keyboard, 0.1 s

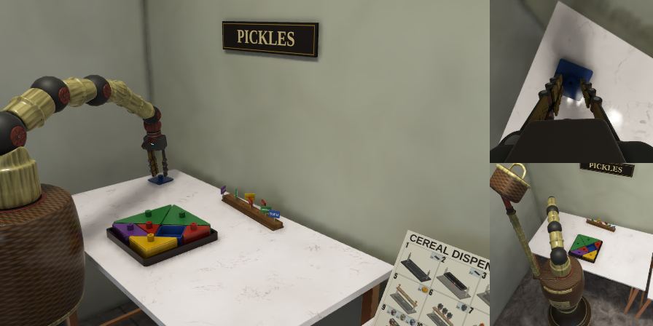R -399 708 2065, 5 99 15, 94 1 -33, 39. Base. Camera 757, 0 31 95, 100 1 0

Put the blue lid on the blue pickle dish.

> f3 x11
